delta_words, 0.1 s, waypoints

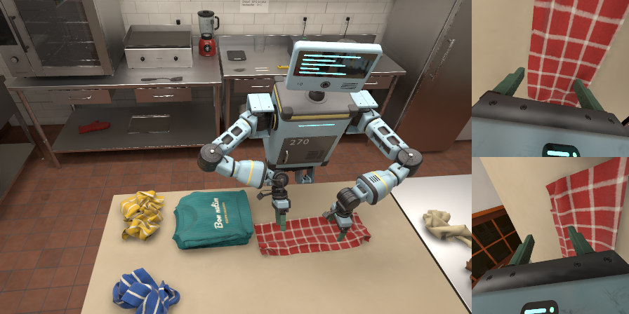R 227 1057 741, 8 82 -57, -10 58 81, 68. L 482 1100 756, 0 100 -1, -11 1 99, 97. Base. Camera 2004, 2 67 75, 100 -3 0

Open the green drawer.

R left 21 up 1 away 7 tipnear 13 tipright 2 close 5 L right 0 tipaway 0
